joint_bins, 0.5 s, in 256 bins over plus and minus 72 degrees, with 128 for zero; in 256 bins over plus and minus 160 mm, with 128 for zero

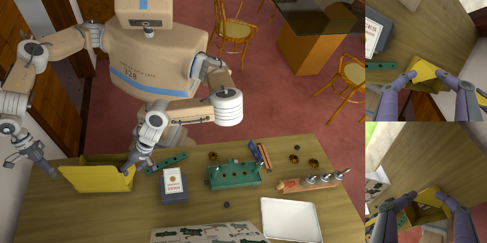R joints 108 10 -120 48 -53 38 -118, 587 -147 226, 21 37 -91, -14 -91 -40, 37, tips 0 -27 146, 0 27 147. L joints 118 26 -112 108 -56 2 -36, 458 129 226, 34 -24 -91, 79 -45 42, 38, tips 0 27 146, 0 -27 147. Torso joints 538. Base. Camera 703 392 1047, -54 -17 -82, -38 93 5

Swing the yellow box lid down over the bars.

119 130 144 135 123 109 154 75 128 128 128 128 128 128 117 121 130 120 128 121 154 77 128 128 128 128 128 128 128 128 128 128
